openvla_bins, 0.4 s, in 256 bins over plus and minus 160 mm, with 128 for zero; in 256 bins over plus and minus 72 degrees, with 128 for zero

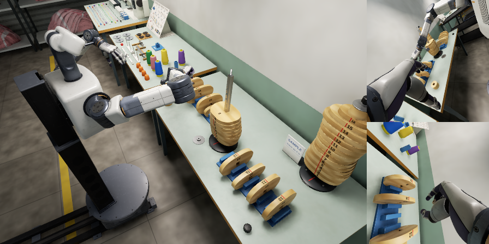R 52 -263 1377, 61 39 69, -2 -87 50, 17, tips 15 25 124, 15 69 125, 6 44 74, -10 40 66, -22 39 59. L -420 -365 1382, 35 78 52, -80 -4 60, 96, tips 15 12 123, 21 -106 124, 4 -106 125, -13 -107 122, -28 -104 102. Base. Camera 998, -6 -72 -69

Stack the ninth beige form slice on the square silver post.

129 101 168 111 112 122 44 128 128 128 128 128 128 128 128 128 128 128 128 128 128 128 128 128 128 128 128 128 255 128 128 128 128 128 128 128 128 128 128 128 128 128 128 128 128 128 128
